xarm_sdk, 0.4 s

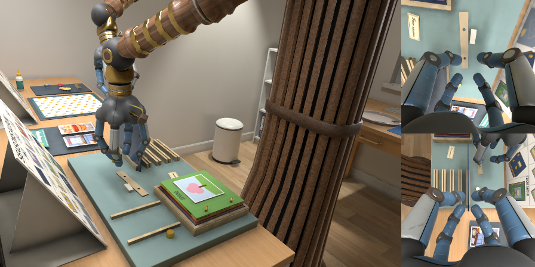R 579 -264 231, 3 57 -82, 71 -59 -39, 25, tips 0 -22 179, 23 0 179, 0 22 178, -22 0 179. L 653 -78 113, -4 0 -100, 63 77 -2, 49, tips 0 38 179, 30 0 179, 0 -31 179, -30 0 179. Base. Camera 979 675 531, -58 -72 -38, -80 59 10
right.set_servo_cartesian([578.5, -264.5, 230.5, -154.4, -25.0, 38.7])
right.set_gripper_position(107)
right.move_thumb(0.0, -22.0, 178.8)
right.move_index(22.7, 0.2, 179.0)
right.move_middle(0.0, 22.2, 178.5)
right.move_ring(-22.3, -0.5, 178.8)
left.set_servo_cartesian([652.6, -77.5, 113.2, -178.8, -1.7, 140.5])
left.set_gripper_position(214)
left.move_thumb(0.0, 37.8, 179.0)
left.move_index(30.3, -0.1, 179.2)
left.move_middle(0.1, -31.1, 179.2)
left.move_ring(-30.1, -0.1, 179.4)
base.move(0.0, 0.0, 0.0)

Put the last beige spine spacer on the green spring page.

right.set_servo_cartesian([578.5, -264.4, 230.6, -154.4, -25.0, 38.7])
right.set_gripper_position(108)
right.move_thumb(0.0, -22.4, 179.0)
right.move_index(22.6, 0.3, 179.0)
right.move_middle(0.1, 22.4, 178.7)
right.move_ring(-22.2, -0.5, 178.8)
left.set_servo_cartesian([640.1, -91.1, 110.8, -178.7, -1.6, 140.6])
left.set_gripper_position(167)
left.move_thumb(0.0, 29.7, 178.9)
left.move_index(28.1, -0.1, 179.3)
left.move_middle(0.1, -27.5, 179.2)
left.move_ring(-27.9, -0.1, 179.5)
